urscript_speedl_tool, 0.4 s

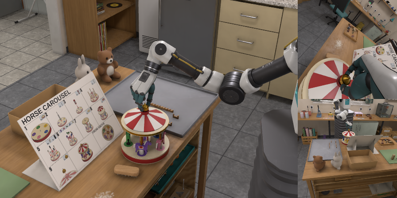R -17 847 1279, 0 100 0, -63 0 -78, 13, tips 14 28 124, 15 67 125, 7 44 68, -10 40 61, -21 39 55. Base. Camera 1860, 0 54 84, 100 0 0

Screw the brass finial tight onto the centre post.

speedl(in_tool([0.002, 0.000, 0.000, 0.00, 0.00, 1.86]), a=5)
rq_move(254)
set_thumb([0.003, 0.000, 0.000])
set_index([0.000, 0.000, 0.000])
set_middle([0.000, 0.000, -0.012])
set_ring([0.000, 0.002, -0.005])
set_little([-0.003, 0.003, -0.007])
set_base([0.000, 0.000, 0.000])
